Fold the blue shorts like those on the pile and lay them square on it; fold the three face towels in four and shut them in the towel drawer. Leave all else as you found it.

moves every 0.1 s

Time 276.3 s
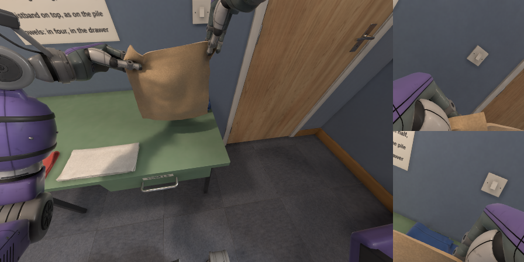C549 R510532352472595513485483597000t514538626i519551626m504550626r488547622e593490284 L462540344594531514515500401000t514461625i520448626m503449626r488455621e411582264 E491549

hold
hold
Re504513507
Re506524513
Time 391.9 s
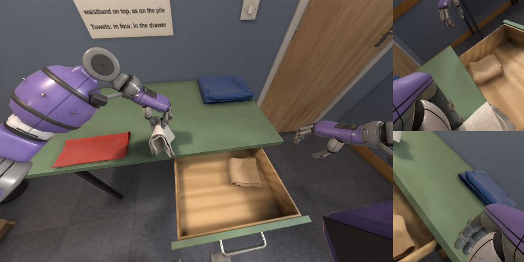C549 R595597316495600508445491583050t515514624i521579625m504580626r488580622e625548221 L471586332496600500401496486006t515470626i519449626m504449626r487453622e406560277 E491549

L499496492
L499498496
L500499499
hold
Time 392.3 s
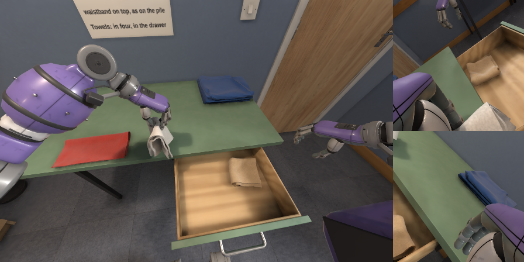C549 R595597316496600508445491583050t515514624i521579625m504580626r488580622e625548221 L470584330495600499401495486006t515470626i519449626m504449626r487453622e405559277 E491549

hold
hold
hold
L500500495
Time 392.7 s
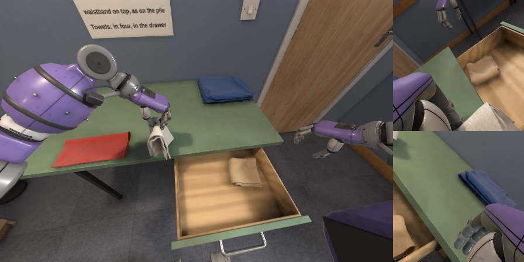C549 R595597316496600508445491583050t515514624i521579625m504580626r488580622e625548221 L470584330495600499401495486006t515470626i519449626m504449626r487453622e405559277 E491549

L500500490500500501500e493498494
L499500484
L499500480500500501500
L499502478
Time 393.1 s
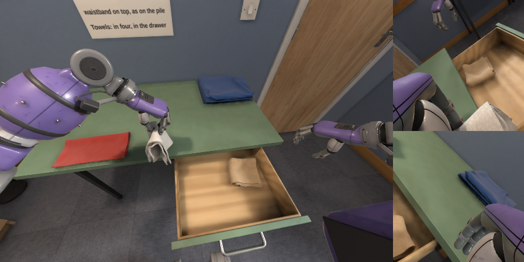C549 R595598316495600508445491583050t515514624i521579625m504580626r488580622e625548221 L470585324494600499401494486006t515470626i519449626m504449626r487453622e402559273 E491549

L499501478500500502500
L499502477499500502500
L499502478499500502500
L498503478499500503500
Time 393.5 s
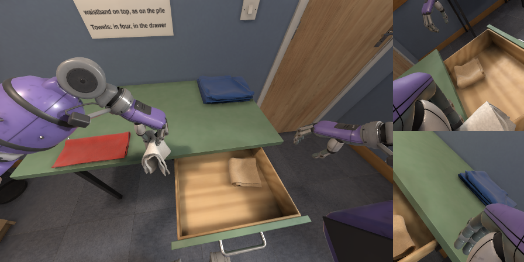C549 R595598316495600508445491583050t515514624i521579625m504580626r488580622e625548221 L470585314491600499401491486006t515470626i519449625m504449626r487453622e398560268 E491549

L498504479499500504500
L498506480499500504500
L496509481499500504500
L496514484499500505500
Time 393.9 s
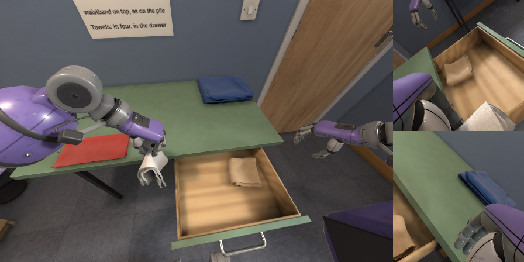C549 R595598316495600508445491583050t515514624i521579625m504580626r488580622e625548221 L468588305485599498402485486006t515471626i519450625m504449626r487453622e395560265 E491549

L496518488499500505500
L498519491499500505500
L498521493499500505500
L499522495499500505500
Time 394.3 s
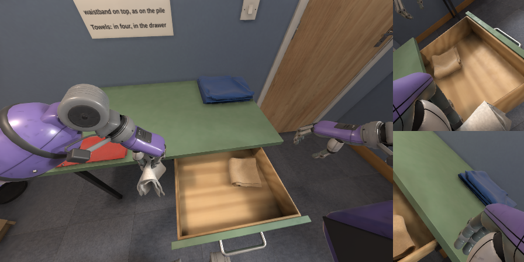C549 R595598316496600508445491583050t515514624i521579625m504580626r488580622e625548221 L466597300478597497404478486006t515470626i519450625m504449626r487453622e394563262 E491549

L500521498499500504500
L501522499499500504500
L502523499499500504500
L502522499499500505500e505506503
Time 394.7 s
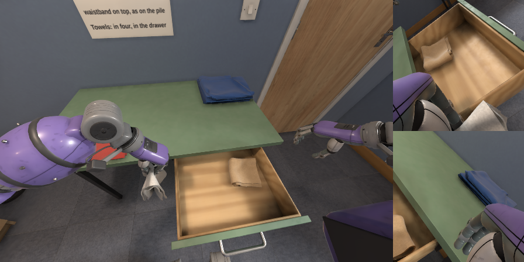C549 R595598316496600508445491583050t515514624i521579625m504580626r488580622e625548221 L466606300472596496405472487006t515470626i519450625m504449626r487453622e396566262 E491549

L503522500499500506500e506505505
L507519501500500507500e512507510
L513516501499500508500
L518511503499500507500
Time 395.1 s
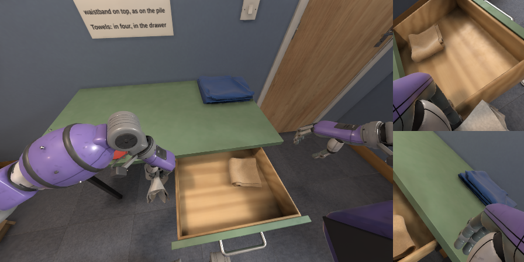C549 R595598316496600508445491583050t515514624i521579625m504580626r488580622e625548221 L469615300462592494408462487006t515470626i519450625m504450626r487453622e402569267 E491549

L521506504500500506500
L522505503500500506500
L523505503499500505500
L522505503499500505500
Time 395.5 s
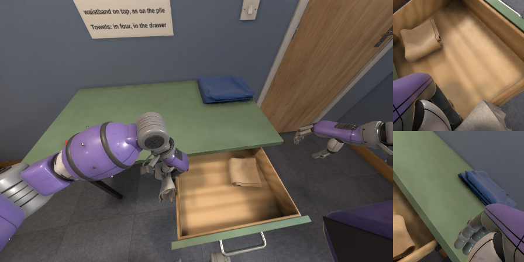C549 R595598316496600508445491583050t515514624i521579625m504580626r488580622e625548221 L478617301455589493412454487005t515470626i519450625m504450626r487453622e412572274 E491549

L521506503499500506500
L521508504499500506500
L521510504500500506500
L520511504500500506500
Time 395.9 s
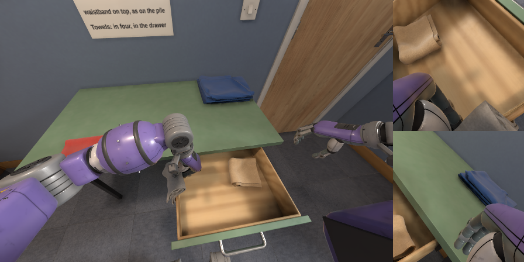C549 R595598316496600508445491583050t515514624i521579625m504580626r488580622e625548221 L487621303447584492417446488005t515470626i519450625m504450626r487453622e424574281 E491549

L520512504499500506500
L520512504499500506500
L519512504500500506500
L519513504500501505500
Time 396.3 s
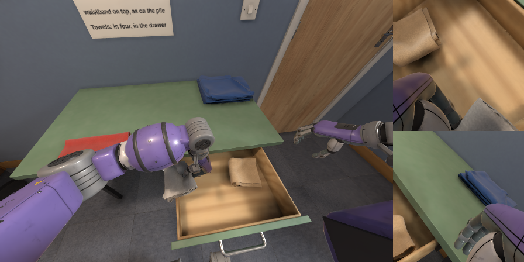C549 R595598316496600508445491583050t515514624i521579625m504580626r488580622e625548221 L495626304439579491422438489005t515470626i519450625m504450626r487453622e437575284 E491549

L519514504499501505500
L518513505499500505500
L518513505500500504500
L518513506500500504500
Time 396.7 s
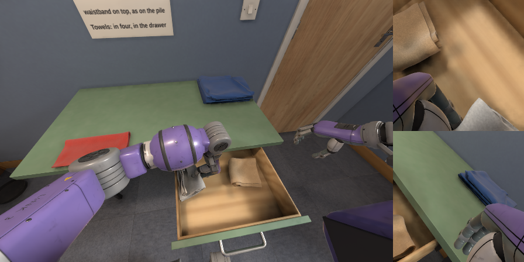C549 R595598316496600508445491583050t515514624i521579625m504580626r488580622e625548221 L503631306433574490427432490005t515470626i519450625m504450626r487453622e449576286 E491549

L517513506500500504500e525495505
L516515507500500503500e524494504
L514515508500500502500
L513516508500500502500
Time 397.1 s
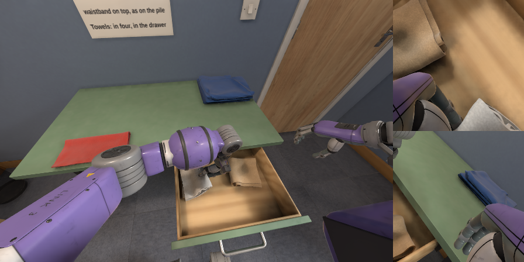C549 R595597316496600508445491583050t515514624i521579625m504580626r488580622e625548221 L510637309429570490431429490005t515470626i519450625m504450626r487453622e460574287 E491549

R500500500 L512517509500500502500
L509513508500500502500
L505509506
L502505503
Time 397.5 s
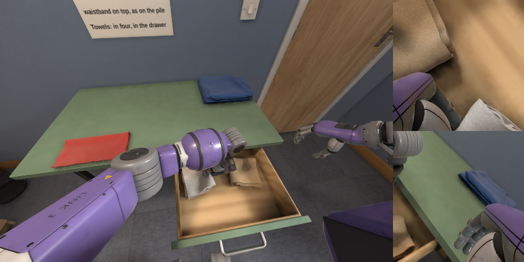C549 R595597316496600508445491583050t515514624i521579625m504580626r488580622e625548221 L514643313427568489433427490005t515470626i519450625m504450626r487453622e469575285 E491549

hold
hold
L500499500
L500498500t502479493i501507497m500502498r500495501
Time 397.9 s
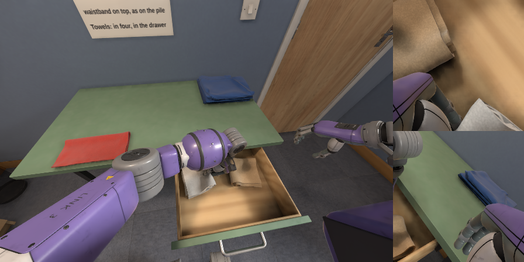C549 R595597316496600508445491583050t515514624i521579625m504580626r488580622e625548221 L514643313428568489432427490005t515470626i519450625m504450626r487453622e469575285 E491549

Lt501496497i502490501m500488500r499483502
L500498500t500512499i502475501m500477501r500473502
L500497500t500518499i500477500m500474499r500477499
L499497500t499520500i499481498m500481499r501486498
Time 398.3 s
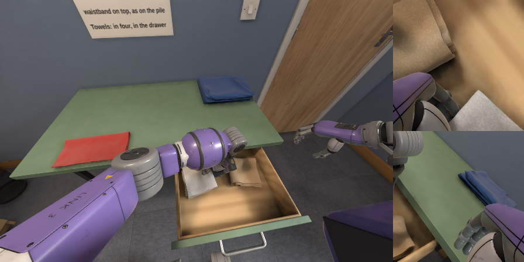C549 R595597316496600508445491583050t515514624i521579625m504580626r488580622e625548221 L514642313428568490433427490038t515481624i521427626m504429625r487427623e469574286 E491549

L499498500t500509500i500490499r501492498
L500499500m500490500r501494499
L501499500m500491500
L500498500t500499500m500491501r500498500
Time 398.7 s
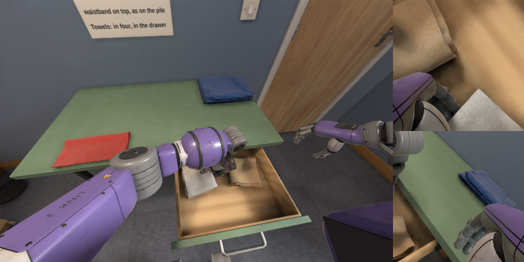C549 R595597316496600508445491583050t515514624i521579625m504580626r488580622e625548221 L514641313428568490432427490050t515486624i521420625m504422624r488420621e468574286 E491549

Lm500492501
L500499500
L500498499m500495501
L500498499
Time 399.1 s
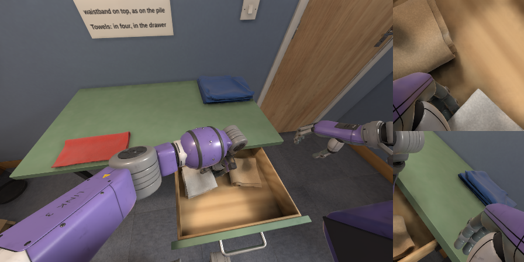C549 R595597316496600508445491583050t515514624i521579625m504580626r488580622e625548221 L514640313428568489432427490052t515486624i521420625m504416625r488420622e468574286 E491549

Lm500498501
Lm500501500
Lm500503500
Lm500504500
Lm500504500
L503498501501500497500
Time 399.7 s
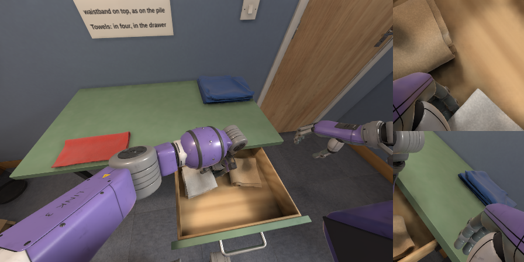C549 R595597316496600508445491583050t515514624i521579625m504580626r488580622e625548221 L514640313428568489433427490051t515486624i521420625m504419626r488420622e468574286 E491549

L507496501501500493500
L509493501501500489500
L511491500502500486500
L511488500503500485500e479498504
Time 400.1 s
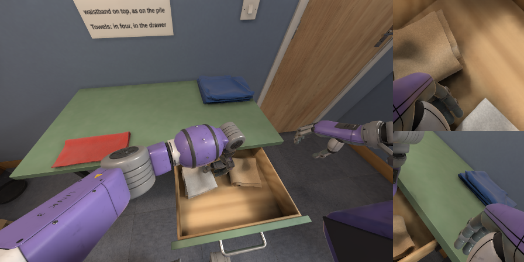C549 R595597316495600508445491583050t515514624i521579625m504580626r488580622e625548221 L518638313439579491422438489050t515486624i521420625m504420626r488420622e462575286 E491549

L511487500503499485500e478494506
L509485499502498485500e478496503
L507484499501497485500
L504483499502498487500
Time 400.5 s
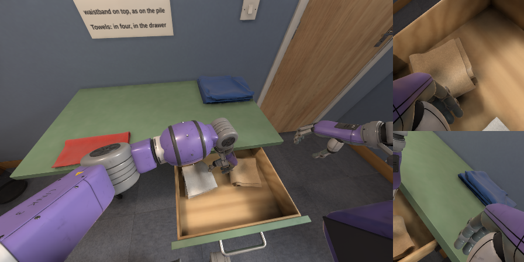C549 R595598316495600508445491583050t515514624i521579625m504580626r488580622e625548221 L523632313458591493411458485050t515486624i521420625m504420626r488420622e453574288 E491549

L500483498502499489500
L498482497502500491500
L497482497501500492500
L496483497501500493500
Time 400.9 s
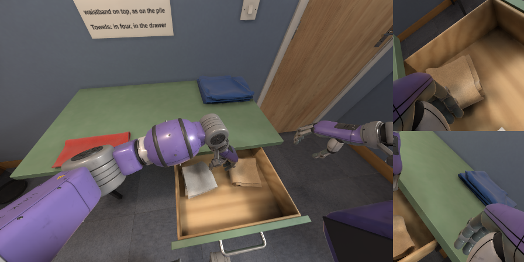C549 R595598316495600508445491583050t515514624i521579625m504580626r488580622e625548221 L523624312472596496405472483050t515486624i521420625m504420626r488420622e444575287 E491549

L496484498501500494500
L497490499500500496500
hold
L500500500
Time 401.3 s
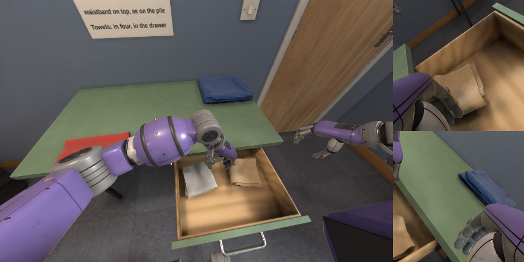C549 R596598316495600508445491583050t515514624i521579625m504580626r488580622e625548221 L522620311479598496404478483050t515486624i521420625m504420626r488420622e440574286 E491549

hold
L499499500t500503500i500497500m500497499r500497500
L494492500500500499500t500508500i500492500m500492499r500492500
L488484500501500497500t500511500i500490500m500490500r500489500
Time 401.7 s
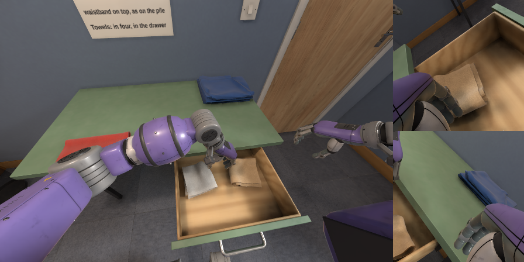C549 R595598316495600508445491583050t515514624i521579625m504580626r488580622e625548221 L521618311479598496404479483056t515488624i521417625m504418625r488417622e439574286 E491549

L479476500501500496500m500492500r500492500
L471471500501500495500
L464472501501500494500
L461476502500500495500
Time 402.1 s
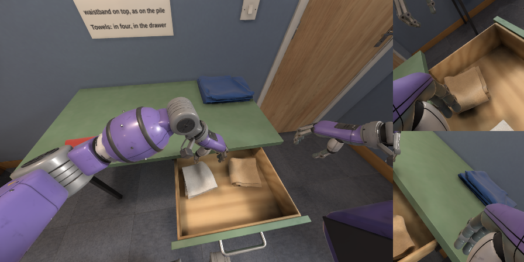C549 R595598316495600508445491583050t515514624i521579625m504580626r488580622e625548221 L510607312487599498402487483072t515497624i521410625m504410625r488409622e425571283 E491549

L459480504500500496500e462489486
L458484505500500496500e463488484
L457487506500500497500
L456489507500500497500
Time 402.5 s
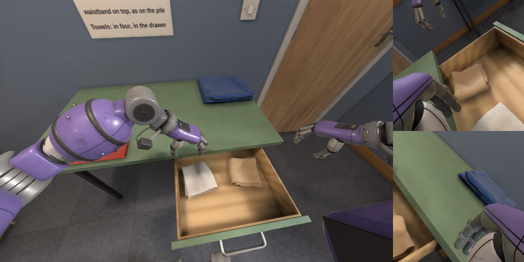C549 R595597316495600508445491583050t515514624i521579625m504580626r488580622e625548221 L491599314493600499402493483072t515497624i521410625m504410625r488409622e409566276 E491549

L456493507500500498500
L455496508500500498500
L455497508
L455497508500500499500
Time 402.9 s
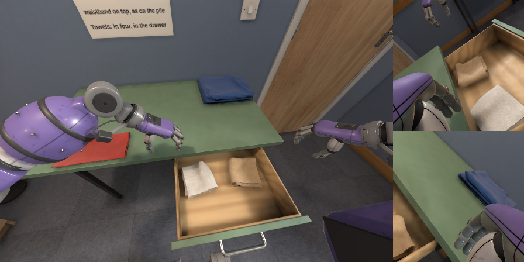C549 R595597316495600508445491583050t515514624i521579625m504580626r488580622e625548221 L472597317496600500402496483072t515497624i521410625m504410625r488409622e398563267 E491549

L455497508500501499500
L455498509500501499500
L456499509500501499500
L456498509500501499500
